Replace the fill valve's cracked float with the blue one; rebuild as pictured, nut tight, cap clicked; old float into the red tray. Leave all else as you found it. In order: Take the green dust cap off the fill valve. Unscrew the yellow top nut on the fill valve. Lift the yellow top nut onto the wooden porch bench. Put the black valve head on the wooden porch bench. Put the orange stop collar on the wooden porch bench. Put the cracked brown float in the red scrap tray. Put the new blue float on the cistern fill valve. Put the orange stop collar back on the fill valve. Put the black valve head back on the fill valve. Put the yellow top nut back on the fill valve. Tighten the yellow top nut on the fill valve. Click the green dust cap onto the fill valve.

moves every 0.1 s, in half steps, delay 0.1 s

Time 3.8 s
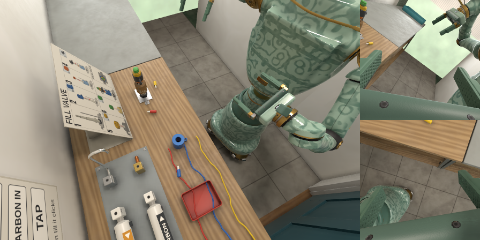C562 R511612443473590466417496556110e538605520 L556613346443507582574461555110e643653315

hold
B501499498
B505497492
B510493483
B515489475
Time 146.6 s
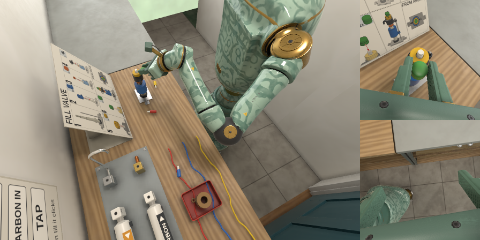C562 R488612498462590481449496586110e544605556 L456632383425559530537500593023e537623310

L468512513
L489520505
L500522500
L502520499
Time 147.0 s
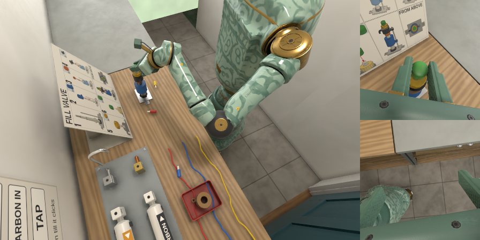C562 R487612498462590481449496586110e544605556 L449634386425559530537500593023e532624314

L502520499
L500520500
hold
L500518500
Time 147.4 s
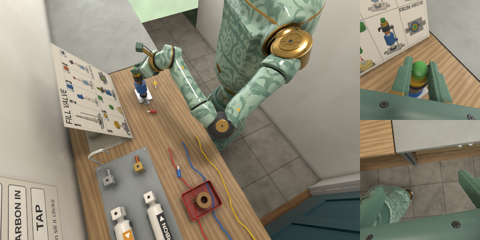C562 R488612498462590481449496586110e544605556 L449637386424557530537500593023e534626314

hold
hold
L500506500
L500496500e494498506
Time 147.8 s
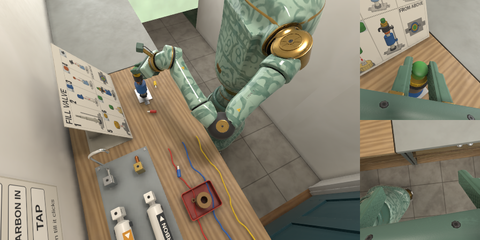C562 R488612498462590481449497586110e544605556 L449637386424557531537500593023e534626314

L501494502498500497500
hold
hold
hold
L502496499
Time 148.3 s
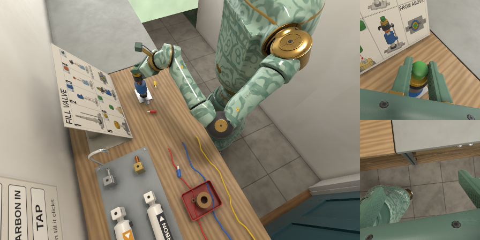C562 R487612498462590481449497586110e544605556 L449637386425559530537500593023e533626315

L502498499501500502519
hold
hold
L500502500
L502500499
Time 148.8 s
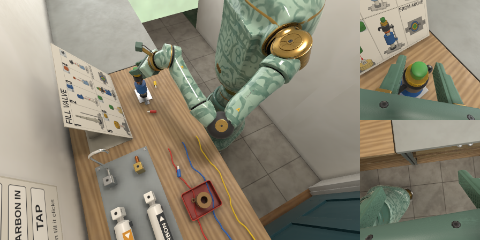C562 R487612498462590481449497586110e544605556 L449636386425559530537500593042e533626315

L512486497
L525468491500500500528
L544456484
L561452476
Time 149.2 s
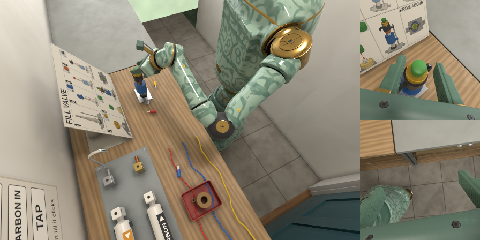C562 R487612498462590481449497586110e544605556 L451633385425558530537500593057e534624313

L574454472
L578460470499500498500
L576464471
L568468473
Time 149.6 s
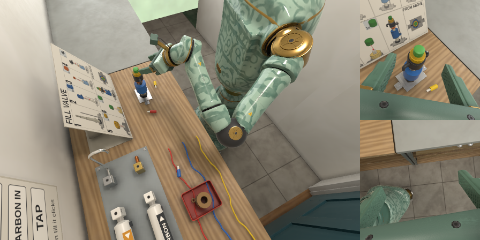C562 R487612498462590481449497586110e544605556 L466624379425558530537500593070e540618304

L549478481
L530488488
L514494496
hold
